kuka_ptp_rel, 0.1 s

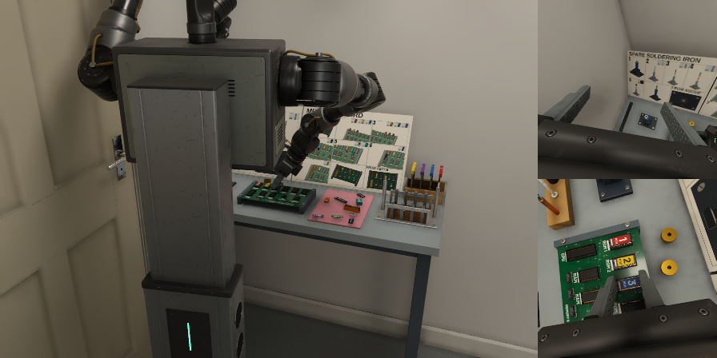R joints 76 21 -118 76 -26 7 -112, 573 -72 47, 10 52 -85, 98 -18 0, 35. L joints 145 -2 -125 121 -73 -4 -167, 550 140 499, 74 31 -60, 6 -91 -41, 110. Torso joints 840. Base. Camera -1029 -365 749, 90 18 -39, 19 -98 -1

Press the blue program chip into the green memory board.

R: PTP_REL {A1 -0.22, A2 -0.01, A3 -0.07, A4 -0.29, A5 0.15, A6 0.11, A7 -0.19}
R: GRIP(25.1)
L: PTP_REL {A1 -0.03, A2 0.02, A3 -0.02, A4 -0.06, A5 0.02, A6 -0.01, A7 -0.07}
